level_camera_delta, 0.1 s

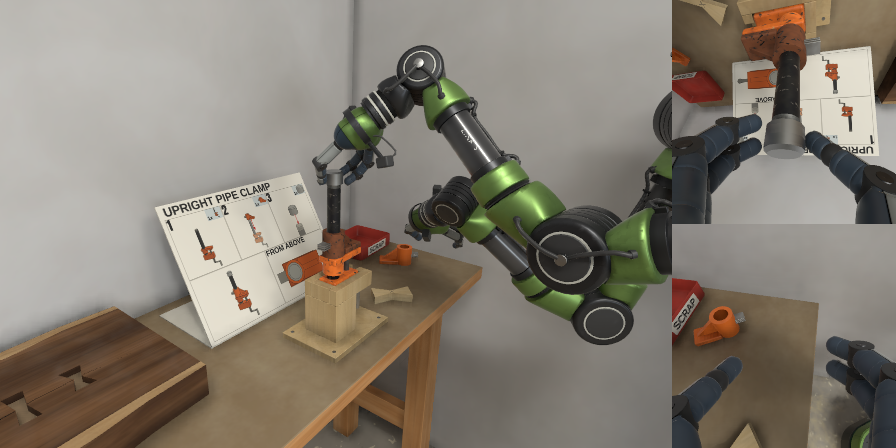R 249 383 992, 35 63 69, 91 -7 -40, 74, tips 0 -46 145, 12 45 147, -12 45 147. L 0 187 802, -36 80 48, -80 0 -60, 37, tips 0 27 145, 12 -28 147, -12 -27 146. Base. Camera 528, 0 33 94, 100 -1 0

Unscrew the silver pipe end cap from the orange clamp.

R500500500500500500501t500500500i500499500m500499500 L499499498501561501502t500502500i500500500m500499500 B500500500
